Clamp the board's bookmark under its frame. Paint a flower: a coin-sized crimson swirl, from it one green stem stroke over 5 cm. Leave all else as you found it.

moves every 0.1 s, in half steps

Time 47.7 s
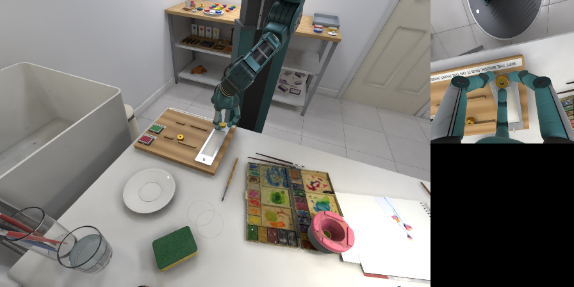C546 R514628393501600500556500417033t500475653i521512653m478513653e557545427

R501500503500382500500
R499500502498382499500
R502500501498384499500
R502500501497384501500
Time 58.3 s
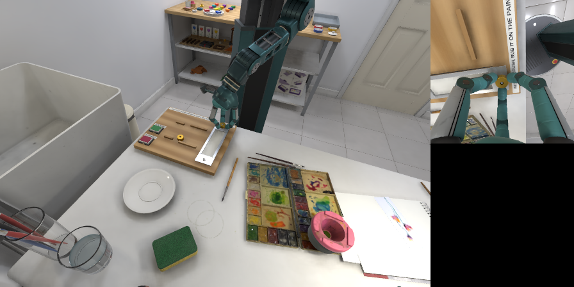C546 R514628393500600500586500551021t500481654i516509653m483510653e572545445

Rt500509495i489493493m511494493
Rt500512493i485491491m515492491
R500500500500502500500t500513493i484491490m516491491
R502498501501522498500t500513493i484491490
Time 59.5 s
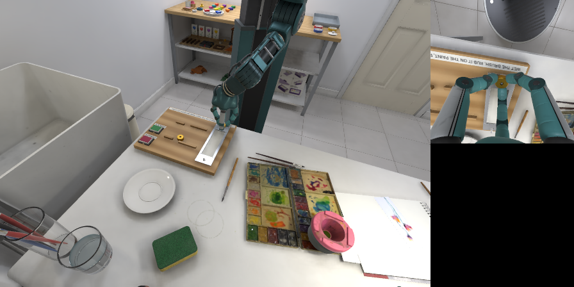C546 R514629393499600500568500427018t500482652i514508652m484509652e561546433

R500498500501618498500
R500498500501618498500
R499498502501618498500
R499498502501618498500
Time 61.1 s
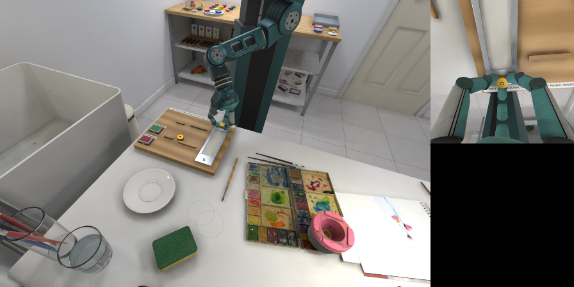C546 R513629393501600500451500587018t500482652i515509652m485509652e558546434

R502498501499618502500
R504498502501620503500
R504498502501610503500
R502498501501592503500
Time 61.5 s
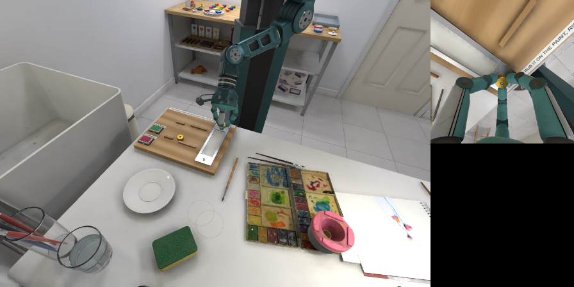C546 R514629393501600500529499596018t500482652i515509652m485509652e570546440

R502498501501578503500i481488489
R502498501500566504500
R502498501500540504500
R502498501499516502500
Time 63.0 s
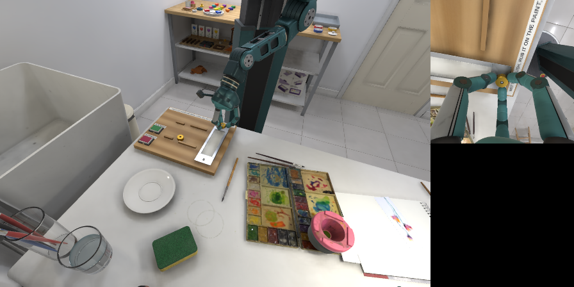C546 R514628393500600500563500578024t500479652i517510652m483510651e573545444

Rt500495500i506503500m495503501
hold
Rt500499500i502501500
R500498500m498501500
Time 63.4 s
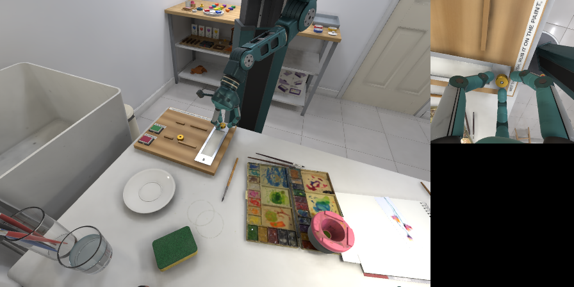C546 R514628393500600500563500578035t500474652i523513652m479512652e573545444

R500488500
R497476501502496501500
R480468506511472509500
R459464512520444518500
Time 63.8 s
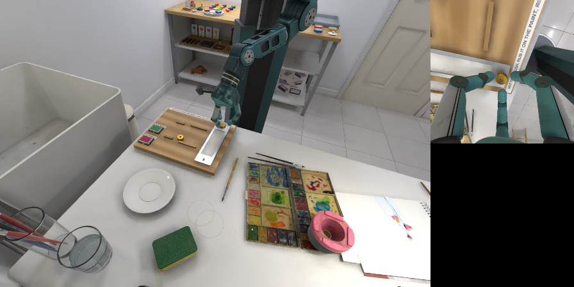C546 R513625393499600501561500579035t500474652i523513652m477513652e574545444

R447464511528428521500
R441468509530422522500
R439472503531420523500
R439472499530420522500
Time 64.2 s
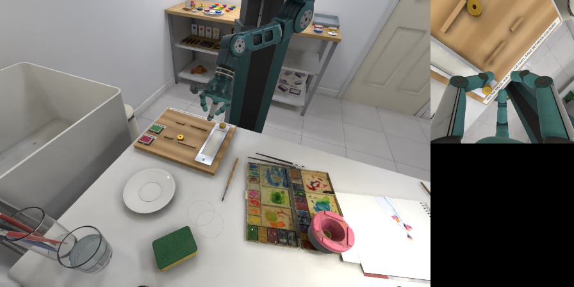C546 R500617396476596516508485599036t500474652i523513652m477513652e569546440

R442472493532418521500
R444472488534418517500
R445474482533418515500
R446474478532418512500
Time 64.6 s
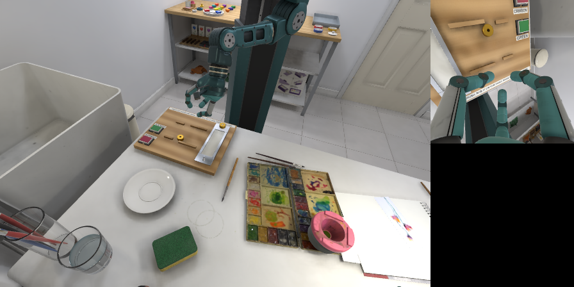C546 R488611394453587516456461581036t500474652i523513652m477513652e561546435

R451474473533418510500
R455474469533418510500
R461476465534418507500
R466478465535418505500
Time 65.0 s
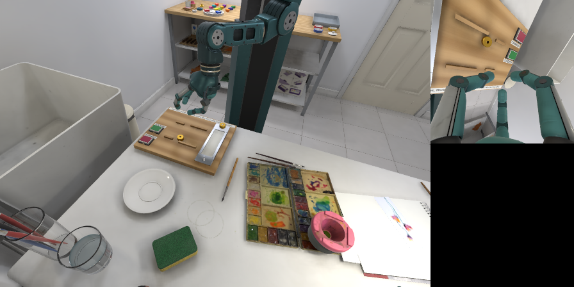C546 R478606388441581505425443533036t500474652i523513652m477513652e552545429

R468478464535418500500
R474478464535418496500
R480478467536418494500
R483480470535420491500
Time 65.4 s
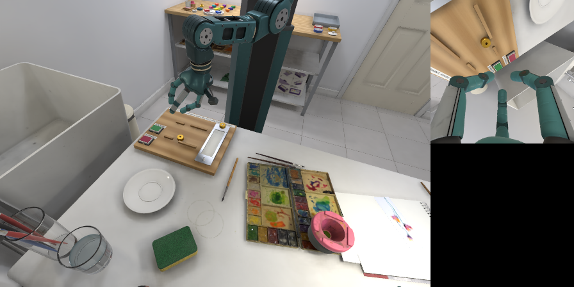C546 R472602380444582490423444471036t500474652i523513652m477513652e543542421

R488482473534420487500
R494484475536420483500
R498484479535420481500
R502484486535422476500
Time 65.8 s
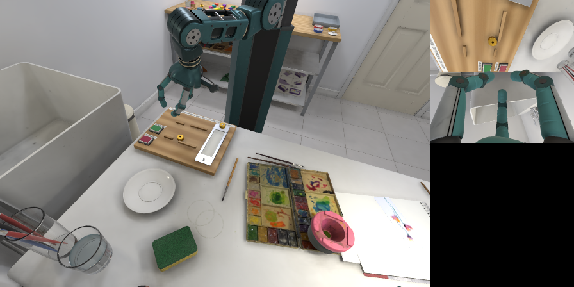C546 R471598375461591484450465421036t500474652i523513652m477513652e535537412

R506486492534422474500
R509488495534422469500
R513490501531424466500
R514490504528430467500
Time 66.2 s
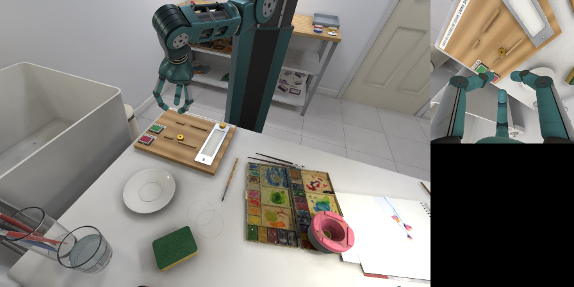C546 R473596374489599493497493400036t500474652i523513652m477513652e528531404

R510494502519454478500
hold
hold
hold
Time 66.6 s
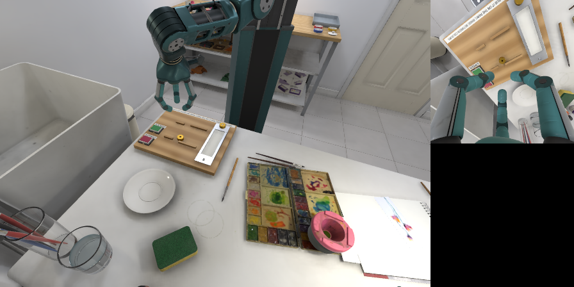C546 R475595375500600500517500401036t500474652i523513652m477513652e526528401

R500502500
R500514500e500514500
R500530500e500532500
R500544500e500544500
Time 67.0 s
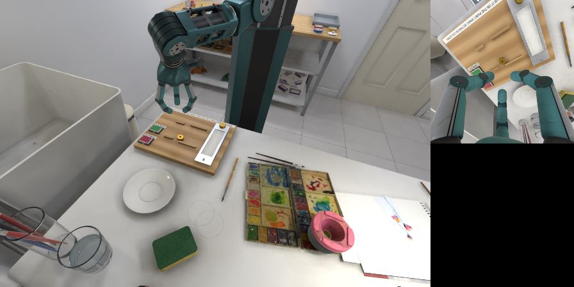C546 R475598375500600500516500401036t500474652i523513652m477513652e526531402

R500552500e498544499
R500552500e498542499
R500546500e498542499
R500540500e500542500
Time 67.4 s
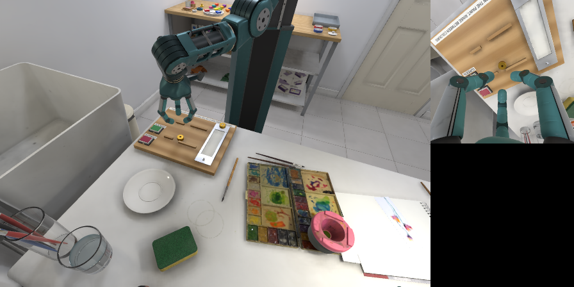C546 R475609375500600500516500401036t500474652i523513652m477513652e526540401

R500538500e500542500
R500540500e500542500
R500544500e500542500
R500542500e500542500
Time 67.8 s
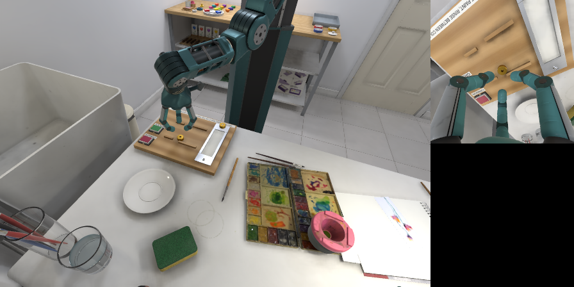C546 R475618375500600500516500401036t500474652i523513652m477513652e526549401

R500536500e500542500
R500526500e501544503
R502514501e501528503
hold
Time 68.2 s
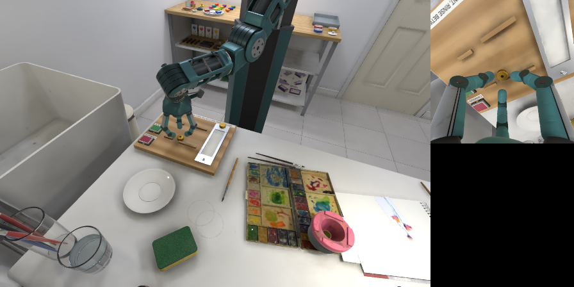C546 R475623375500600500516500401036t500474652i523513652m477513652e526557402

R500500500
hold
hold
R498516499
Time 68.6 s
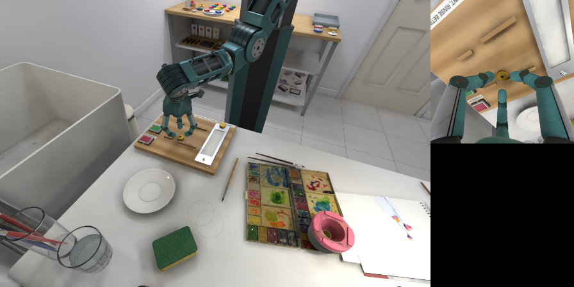C546 R475623375500600500516500401036t500474652i523513652m477513652e526557402

R496532498499500497500
R498534499
R500526500500500500500
R500514500
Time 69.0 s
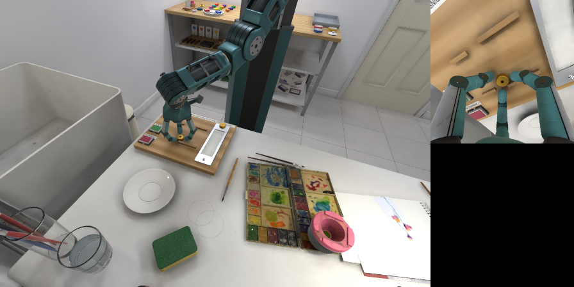C546 R474629375501600500516500401036t500474652i523513652m477513652e524555400

hold
R500500500
hold
Rt500502500i498499500m502499500
Rt500507500i494496500m506496500
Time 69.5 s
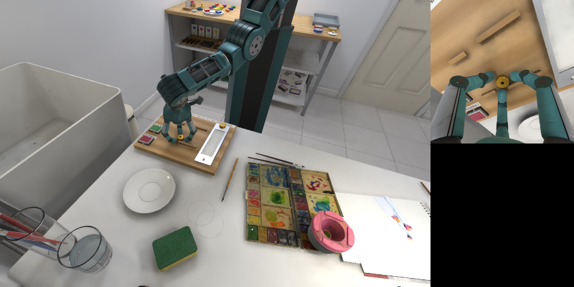C546 R474630375500600500516500401035t500475652i522513652m477513652e524555400

Rt500503500i498499500m502499500
Rt500504499i494496498m506497498
Rt500510496i487492494m513493494
Rt500515493i481489489m519489489
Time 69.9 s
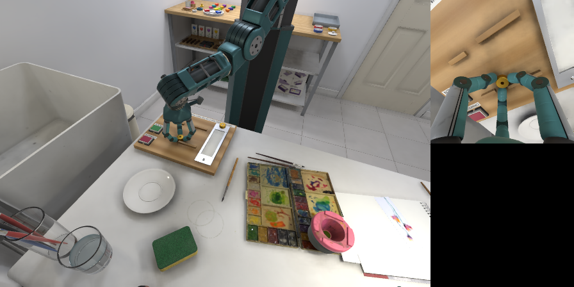C546 R474630375500600500516500401021t500481651i516509651m484509651e524555400

Rt500499501i501501501m499501501
Rt500504499i494497498m505497498
Rt500510496i487493494m513493494
Rt500514493i483490490m517490490
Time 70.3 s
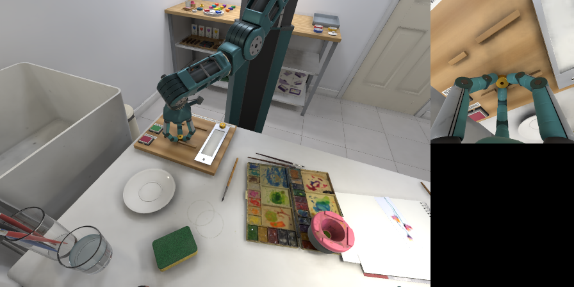C546 R474630375500600500516500401020t500482651i515509651m484509651e524555400

R500498500
R500492500m516491491
R503482497500496500500t500512494
R513472486500474500500
